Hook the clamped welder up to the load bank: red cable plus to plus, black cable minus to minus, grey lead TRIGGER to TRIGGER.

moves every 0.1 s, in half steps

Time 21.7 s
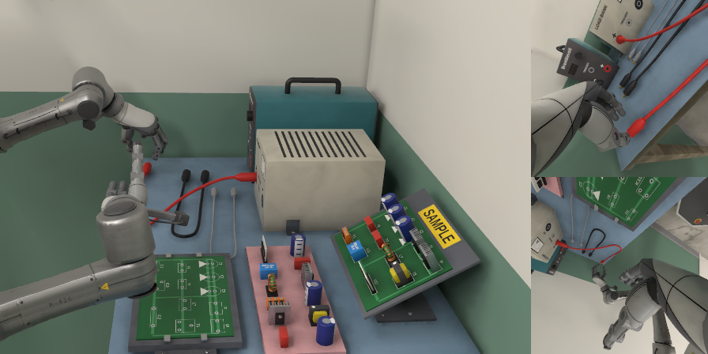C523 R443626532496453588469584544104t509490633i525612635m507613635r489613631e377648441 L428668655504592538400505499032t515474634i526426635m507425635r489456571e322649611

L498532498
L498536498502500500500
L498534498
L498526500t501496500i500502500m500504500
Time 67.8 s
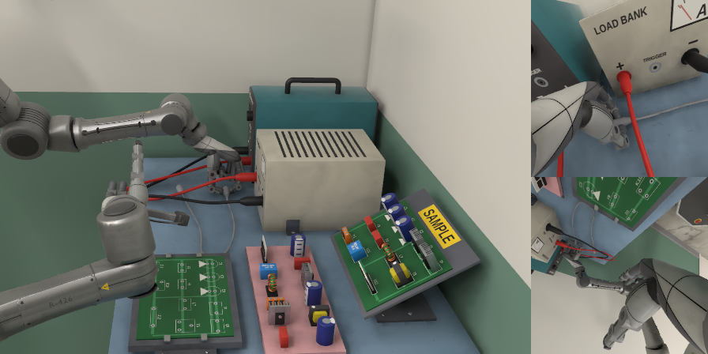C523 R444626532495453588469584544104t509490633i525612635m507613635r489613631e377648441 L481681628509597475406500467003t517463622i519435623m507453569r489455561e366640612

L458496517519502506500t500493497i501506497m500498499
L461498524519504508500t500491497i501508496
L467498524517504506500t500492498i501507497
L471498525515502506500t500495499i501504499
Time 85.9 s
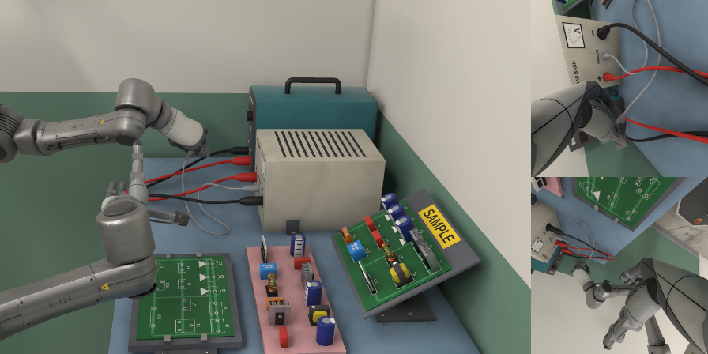C523 R443626532496453588469584544104t509490633i525612635m507613635r489613631e377648441 L460657637510562578407477530002t518461622i518435624m507451567r489454560e351644615

L530476538516544520500t502481492i503518491
L528478537516544520500t502479491i504520490
L527480541516544522500t503477490i505521488
L529484544516546522500t503477490
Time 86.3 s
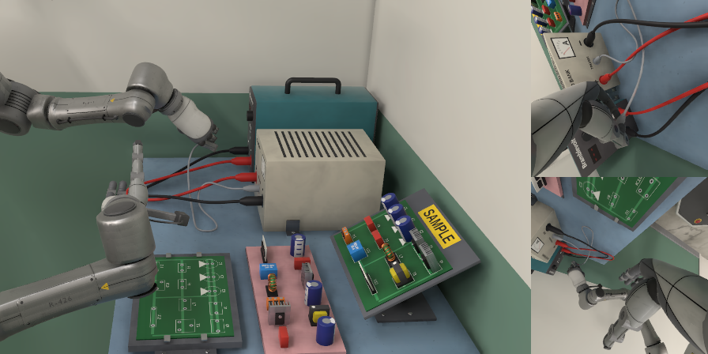C523 R444626532496453588469584544104t509490633i525612635m507613635r489613631e377648441 L467653645524555580423461550002t518461622i518435624m507451567r489454560e354634630

L531488542516546522500t503478489
L530494540516544520500t503478489
L529496542516546520500t503478489
L531498542518548522500t502478490
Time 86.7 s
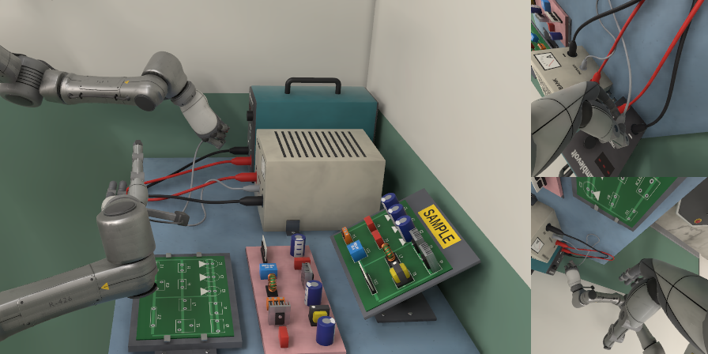C523 R444626532496453588469584544104t509490633i525612635m507613635r489613631e377648441 L474652653542550576449444565002t518461622i518435624m507451567r489454560e358620643

L532500540516544522500t502478490
L530504534514540520500t502478490
L527508523510532515500t502478489
L524510517509526511500t502478489
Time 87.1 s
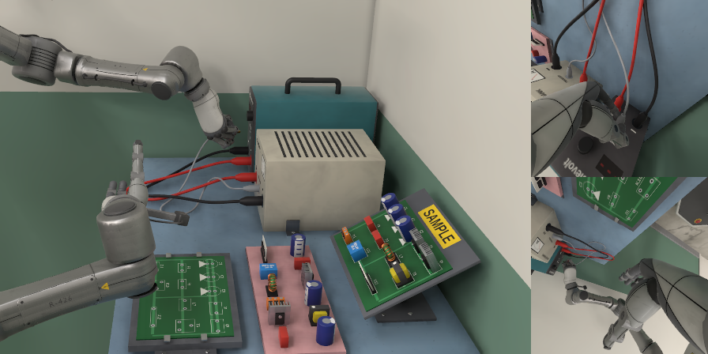C523 R444626532496453588469584544104t509490633i525612635m507613635r489613631e377648441 L482654661556550566480431569002t518461622i518435624m507451567r489454560e364609649

L515508508507518509500t502478489
L510506501504510504500t502478490
L502502498502504502500t502480491i504520490
Lt502485494i503514493r500499499
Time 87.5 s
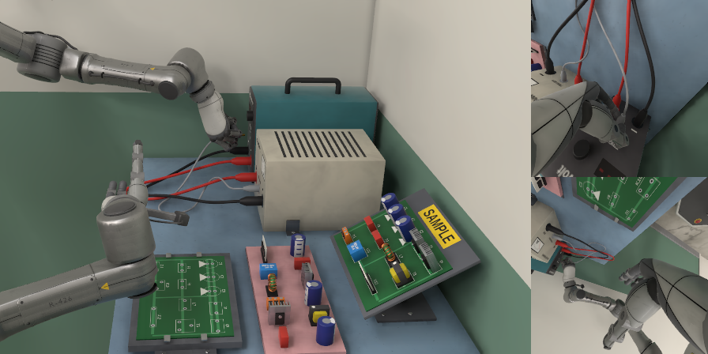C523 R444626532496453588469584544104t509490633i525612635m507613635r489613631e377648441 L485655662559550564487428568002t518461622i518435624m507451567r489453560e368607648

L498496498t501490496i502510496
Lt501490496
Lt501490496
L502498496t501489496
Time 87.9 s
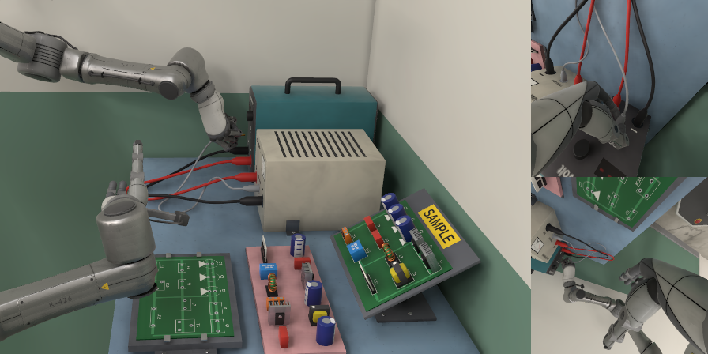C523 R444626532496453588469584544104t509490633i525612635m507613635r489613631e377648441 L485655662559550564487428568002t518461622i519435624m507451567r489453559e368607648

L506496497500500502500
L512496499500498504500
L514496500
L514496498
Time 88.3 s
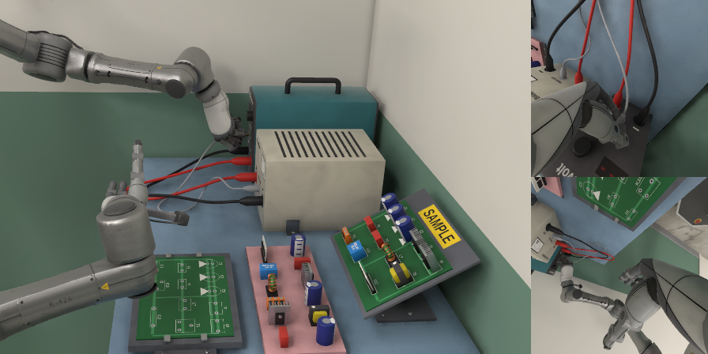C523 R444626532496453588469584544104t509490633i525612635m507613635r489613631e377648441 L488655662558551564488428568002t518461622i519435624m507451567r489453559e371606647

L510496499
L508494499
L508496499t501488496i502511495r500501501
Lt501486495i502514494
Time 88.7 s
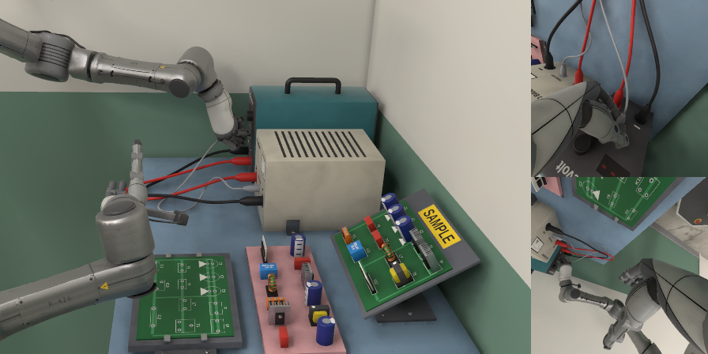C523 R443626532495453588469584544104t509490633i525612635m507613635r489613631e377648441 L489655662557551564488428568002t518461622i519435624m507451567r489453560e373606646

L504498498t502484493i503516492
Lt502482492i503518491
Lt502479491i503520489
L500498498t503475488i504523486
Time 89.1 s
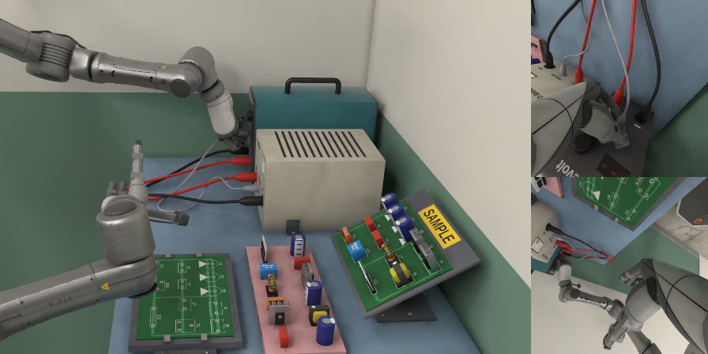C523 R443626532495453588469584544104t509490633i525612635m507613635r489613631e377648441 L490655662558551564487428568002t518461622i522435624m507451567r489454560e374606646

L506498499t505465480i506532476m500501501
L510500497t506463478i505534474
L516496498t506462478
L520496500t506463478
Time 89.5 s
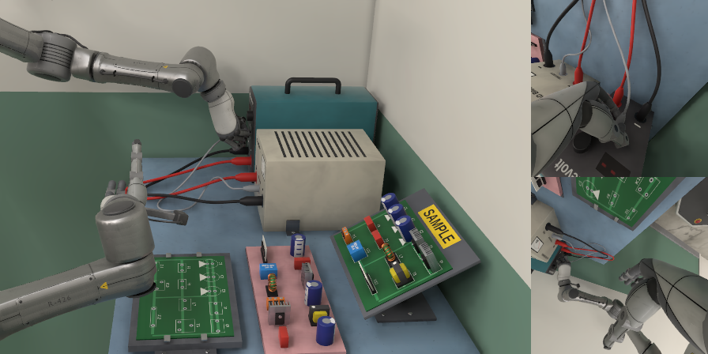C523 R443626533495453588469584544104t509490633i525612635m507613635r489613631e377648441 L491655663557551564488428568001t518460622i519434623m507452568r489454560e375606645

L520498498t506464478
L512498497t505464478i508536474
Lt505464478
Lt505464478
Lt505464478
L506498499t505464478
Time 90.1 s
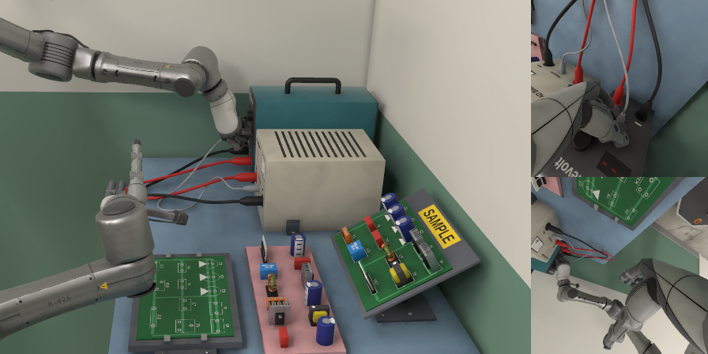C523 R443626532495453588469584544104t509490633i525612635m507613635r489613631e377648441 L491655663557551564488428568001t518460621i519434623m507452568r489454560e376605644

L498498498500500500500t505464478
L496498498t505464478
Lt504469482i506532479
Lt501486494i502515493
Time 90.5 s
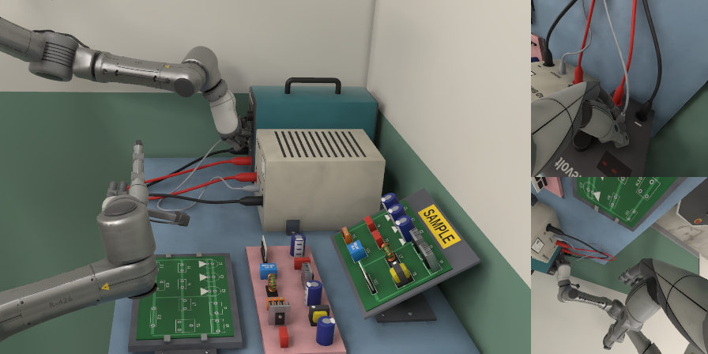C523 R444626532496453588469584544104t509490633i525612635m507613635r489613631e377648441 L491655663557551564488428568001t518460622i519434623m507452568r489454560e376605645

L500498496t500501500i500500501
Li500499500
hold
L498496498t500500499i500499500
L492496497t500502500i500498500
L481488490t500504500i500495500
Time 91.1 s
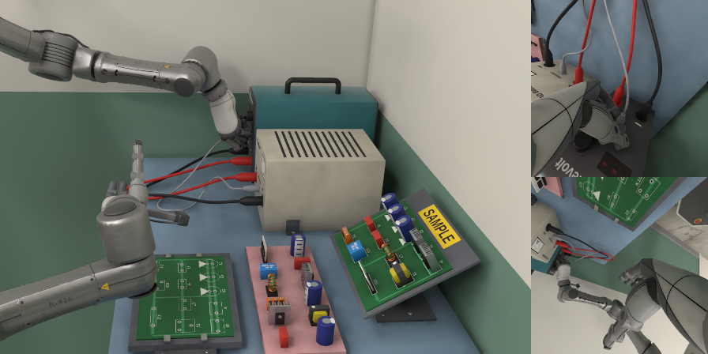C523 R444626532496453588469584544104t509490633i525612635m507613635r489613631e377648441 L491655663557551564488428568005t518462621i519431623m507452568r489454560e375605645

L470478480
L466462466t499505500i499498500m500501504r500501504
L464450449i499501500m500501506r500503507
L466442430m500500506r500503507
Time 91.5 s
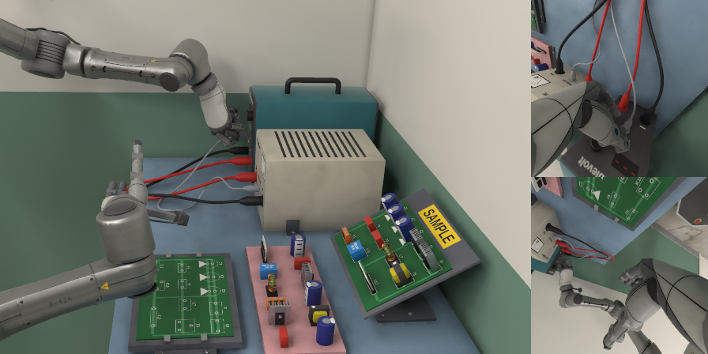C523 R443626532495453588469584544104t509490633i525612635m507613635r489613631e377648441 L485648656558551564488428568011t517468622i518428623m507453572r489455564e369605649

L468438416m500500507r500501506e496502502
L468438410m500500506r500500504
L468440410t500501500
L474450427
